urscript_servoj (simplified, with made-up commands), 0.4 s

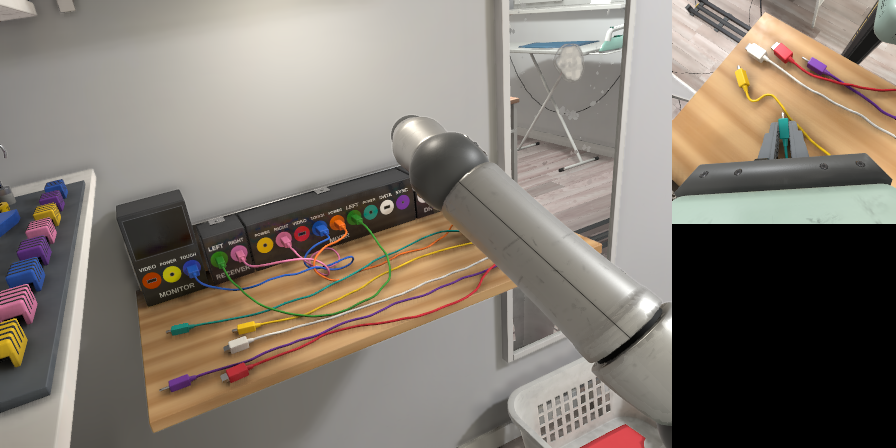R joints -1 55 -53 64 14 92 116, 529 -302 26, -47 -18 -87, -36 93 0, 14. Torso joints 460. Base. Camera -17 473 482, 72 -57 -40, -66 -73 -15
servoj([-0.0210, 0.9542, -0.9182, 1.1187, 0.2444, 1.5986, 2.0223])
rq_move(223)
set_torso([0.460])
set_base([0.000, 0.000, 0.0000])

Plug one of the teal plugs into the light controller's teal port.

servoj([-0.0364, 0.9010, -0.9139, 1.1336, 0.1764, 1.5466, 1.8769])
rq_move(255)
set_base([0.000, 0.000, -0.0001])
